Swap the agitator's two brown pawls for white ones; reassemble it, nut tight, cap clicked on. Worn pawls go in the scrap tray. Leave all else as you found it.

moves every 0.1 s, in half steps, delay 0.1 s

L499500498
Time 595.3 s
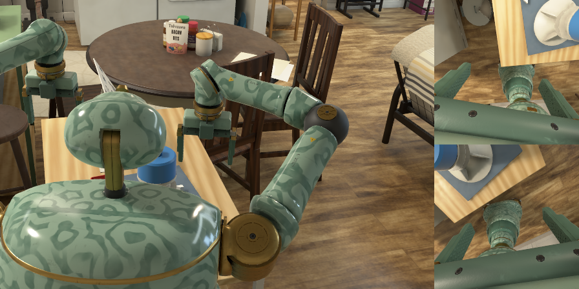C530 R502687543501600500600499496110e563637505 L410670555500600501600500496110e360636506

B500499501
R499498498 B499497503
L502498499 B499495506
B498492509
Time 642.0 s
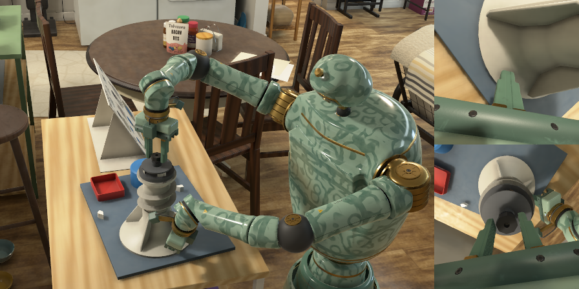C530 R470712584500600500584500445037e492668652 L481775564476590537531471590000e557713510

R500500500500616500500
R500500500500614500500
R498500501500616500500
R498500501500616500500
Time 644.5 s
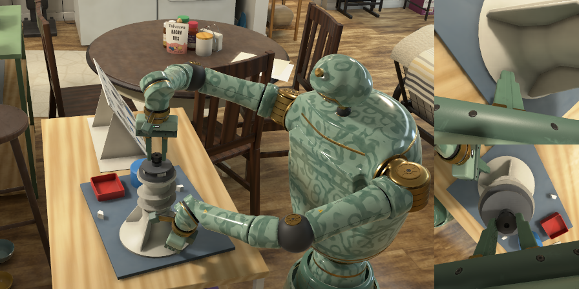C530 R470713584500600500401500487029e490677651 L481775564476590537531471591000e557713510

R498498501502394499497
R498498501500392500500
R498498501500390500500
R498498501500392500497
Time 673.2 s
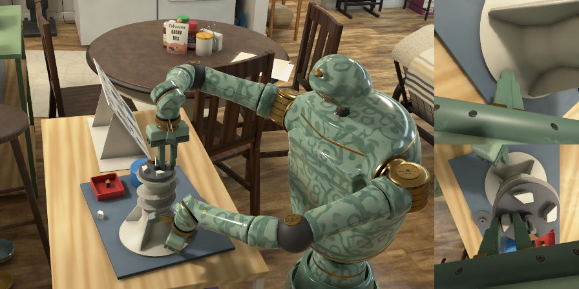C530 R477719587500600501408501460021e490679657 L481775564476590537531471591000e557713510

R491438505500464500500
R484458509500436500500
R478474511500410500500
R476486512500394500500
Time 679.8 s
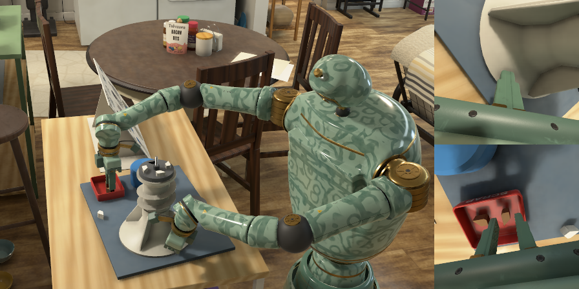C530 R427769630500600501543501410027e490698664 L481775564476590537531471591000e557713510

R501432477501412497500
R499446452501402497500
R500466433499396498500
R499484425500394500500
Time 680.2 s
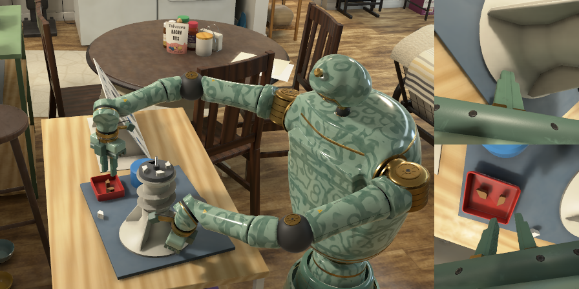C530 R427754625500600501588500452027e490690661 L481775565476590537531471591000e557713511

R498498421500394500500
R498508423499396498500
R499526439500396500500
R499540458500396500500
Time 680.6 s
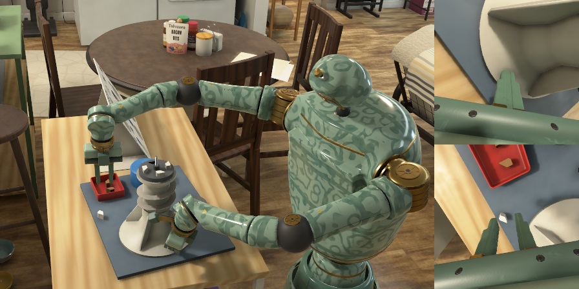C530 R427753608500600501595500531027e487690648 L481775564476590537531471591000e557713511

R500546479500402500500
R500548494500414500500
R501542502500446500500
R501532502500476500500
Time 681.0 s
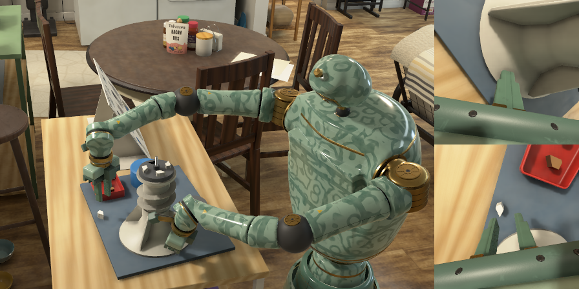C530 R427763602500600501549499587027e487695641 L481775564476590537531471591000e557713511

R501518502
hold
hold
hold
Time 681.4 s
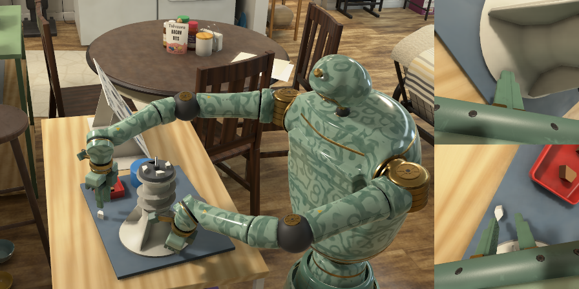C530 R427768602500600501540499592027e487698640 L481775564476590537531471591000e557713510

R493506490500502500500
R486516481500504500500
R491528484
R497538497
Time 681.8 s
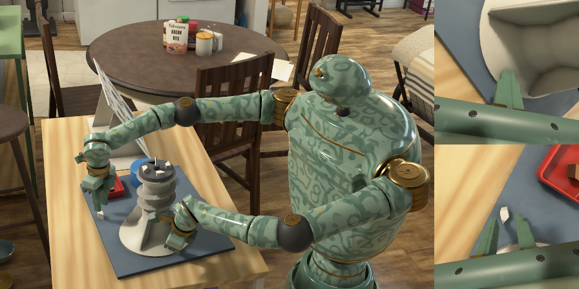C530 R425771599500600501541499591027e487700635 L481775564476590537531471591000e557713511

R501530502
R500516500
R500506500
hold
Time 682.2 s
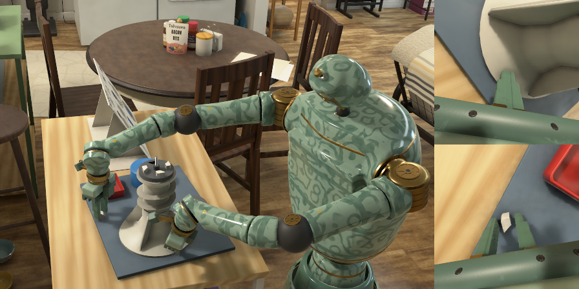C530 R424777599500600501542499591027e488705631 L481775564476590537531471591000e557713510

hold
R502498499500500500481
hold
hold
hold
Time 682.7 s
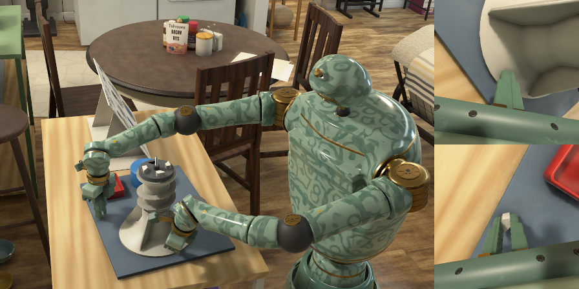C530 R424777599500600501542499591013e488705630 L481775564476590537531471591000e557713511

R501492502500502500494
R508464504500508500500
R518430509500520500500
R531404519500548500500
R541392525500576500500
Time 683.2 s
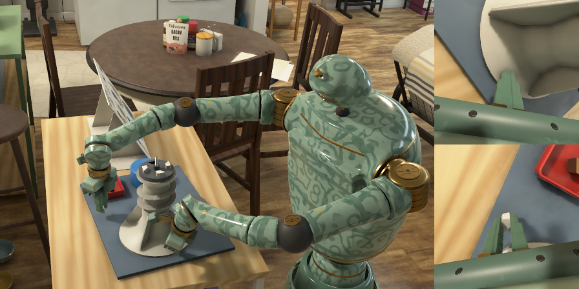C530 R426769600500600501548499588013e487699638 L481775564476590537531471591000e557713510

R546386527500590500500
R548384527499596498500
R548384527497598499500
R546384527500598500500e523444552
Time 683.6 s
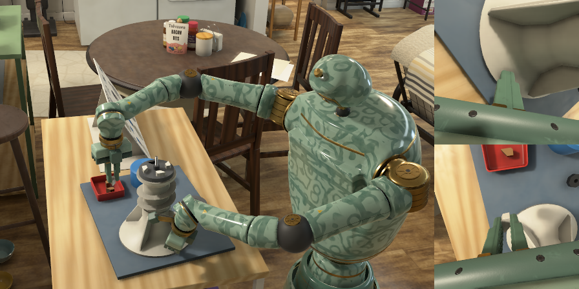C530 R435744606500600501591500541013e489684656 L481775564476590537531471590000e557713511

R548384525499598498500e525444540
R552386517499598498500
R561394495501598497500
R571408467501596497500
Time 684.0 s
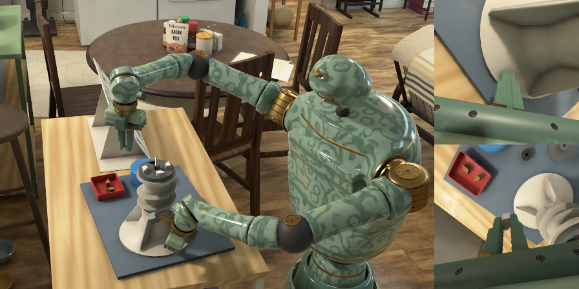C530 R446719611499600500595501468013e495672666 L481775564476590537531471591000e557713510

R573438433500592500500
R571472412500584500500
R557512421499558498500
R539542444499530498500
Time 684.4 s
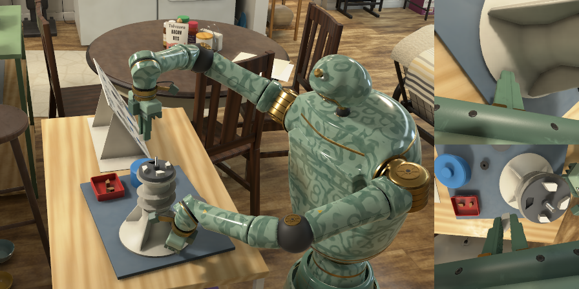C530 R461706599499600501552501415013e495667662 L481775564476590537531471591000e557714510

R520552471500512500500
R508546491
R502526499
hold
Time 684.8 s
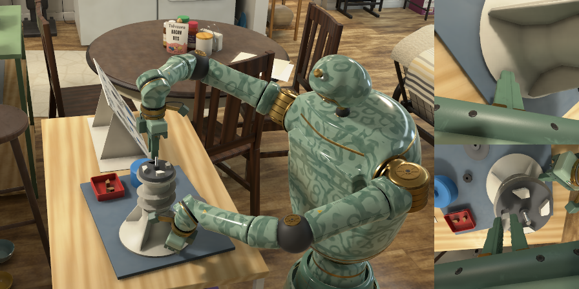C530 R467716591500600501540501408013e492672659 L481775564476590537531471591000e557713510

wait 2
R503500501
hold
R505504503497500499500
R504508501
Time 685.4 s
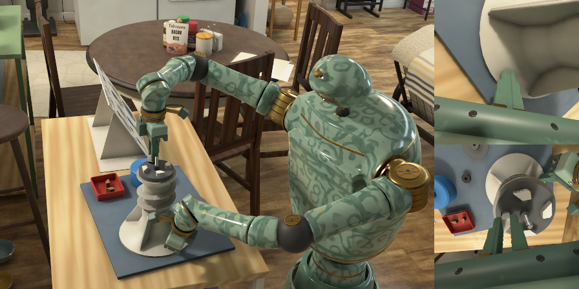C530 R467717591500600501540501408013e492672659 L481775564476590537531471591000e557714510

R501510502500500500500
R500508500
R502508499
R502512499
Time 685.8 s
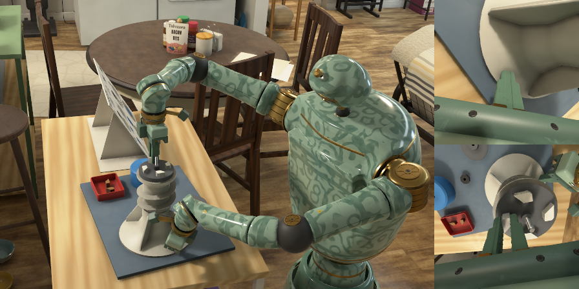C530 R467719592500600500540500408013e492674660 L481775564476590537531471591000e557713510

R502498499
hold
hold
hold
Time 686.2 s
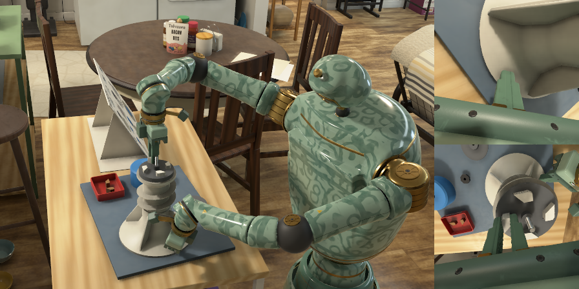C530 R467719592500600501540500408013e492674659 L481775564476590537531471591000e557713510

hold
hold
R502496499
R502492499
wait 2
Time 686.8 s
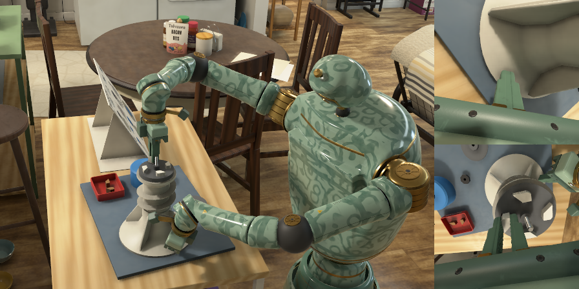C530 R467718591500600500540500408013e492673659 L481775564476590537531471591000e557714510

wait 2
R501500502500502500500
R501502504
R501506504
R503508501
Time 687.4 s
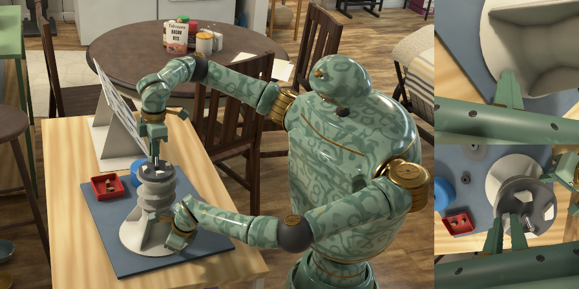C530 R467718592500600500539500408013e492673660 L481775564476590537531471591000e557714510

R502510499
R503512501502500499500
R503510501
hold
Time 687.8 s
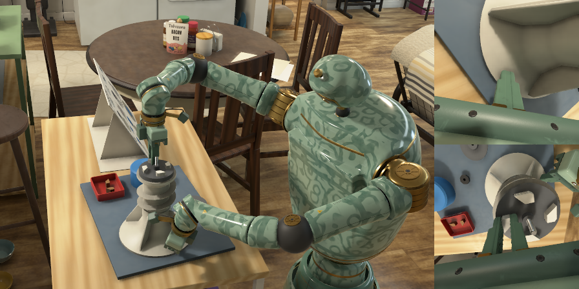C530 R467720592500600501539501408013e492674660 L481775564476590537531471591000e557714510

R503504501
hold
R500498500500500500500
R503498501
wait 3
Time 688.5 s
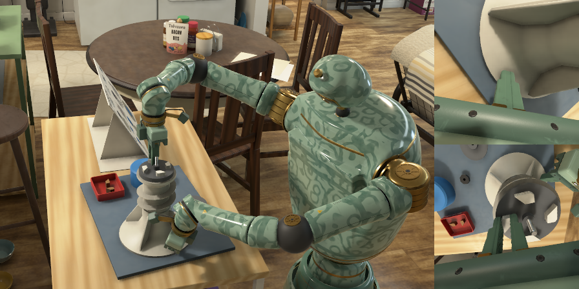C530 R467720592500600501539501408013e492675660 L481775564476590537531471591000e557714510

hold
R503500501500500500510
R503500501500500500508
hold
R502498499
R502496499
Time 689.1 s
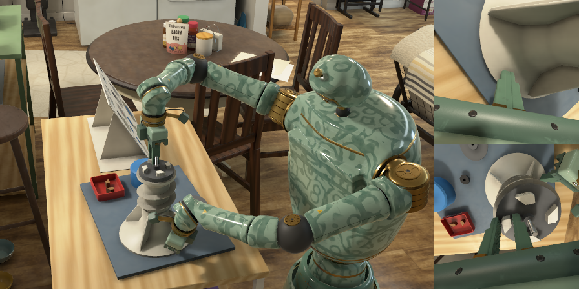C530 R467721592500600501539501408021e492675660 L481775564476590537531471591000e557714510

R502472499
R503438501
R524430524
R552446551
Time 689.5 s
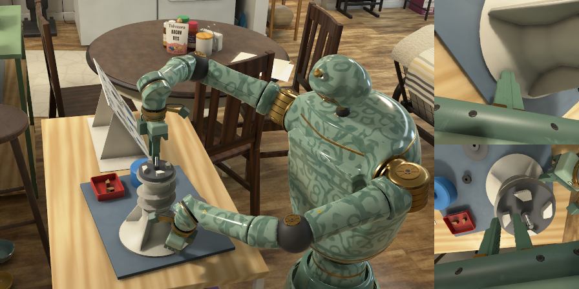C530 R467714592500600501539501408021e493671659 L481775564476590537531471591000e557713510

R562498564
R562558564
R553596554
R544610547501500497500
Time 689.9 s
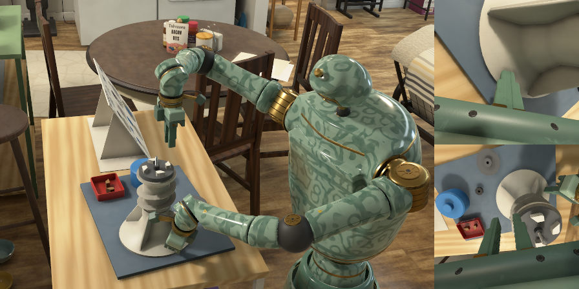C530 R479714604499600500539501408021e497674674 L481775565476590537531471590000e557714510

R543614541
R540616540
R540616540
R540612540
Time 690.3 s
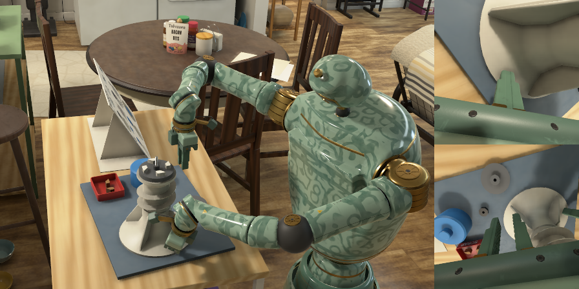C530 R488739614500600501539501408021e501687685 L481775564476590537531471591000e557714510

R535604537
R531592530
R521574521
R510554512
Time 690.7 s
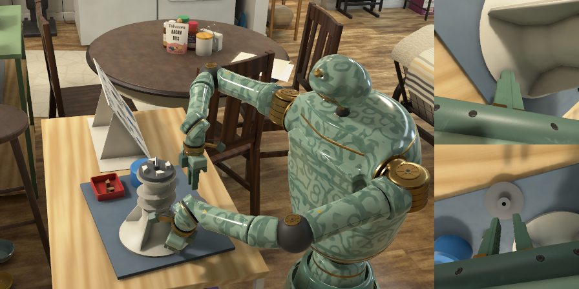C530 R496763622501600501539500408021e507695693 L481775564476590537531471591000e557714510

R506532504
hold
hold
R500498500
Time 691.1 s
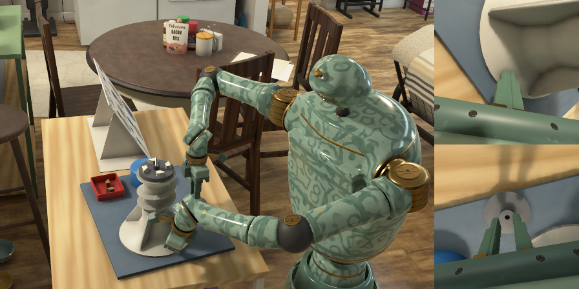C530 R497771623501600501539500408021e507698693 L481775564476590537531471591000e557713510

hold
hold
R498498501
hold
hold
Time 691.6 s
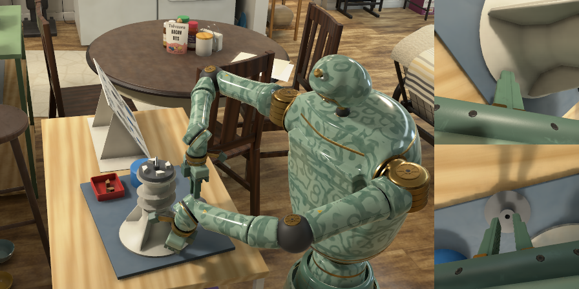C530 R497771623501600501539500408021e507698693 L481775564476590537531471591000e557714510

R502500499500500500519
hold
hold
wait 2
R499504498e496496493
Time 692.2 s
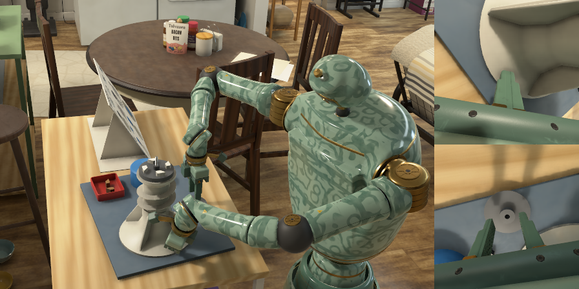C530 R497771623501600501539500408040e507698693 L481775564476590537531471591000e557714510

R499512496501500502500e493498490
R499524498e493504490
R500538500e491506490
R500530500e494506494
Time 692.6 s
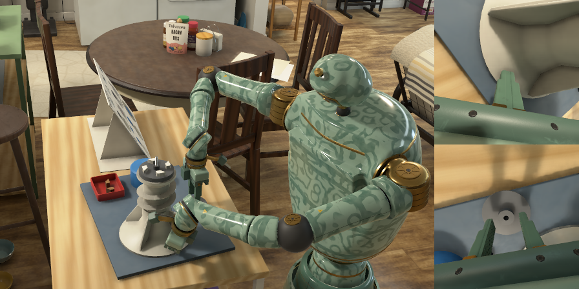C530 R496774623500600501539501408040e506698692 L481775564476590537531471591000e557713511

hold
hold
hold
R502500499500500500478
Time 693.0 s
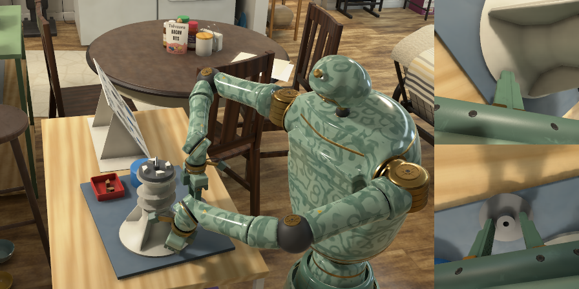C530 R496778623500600501539501408040e505698691 L481775564476590537531471591000e557714510

hold
hold
hold
R500498500
R499476496
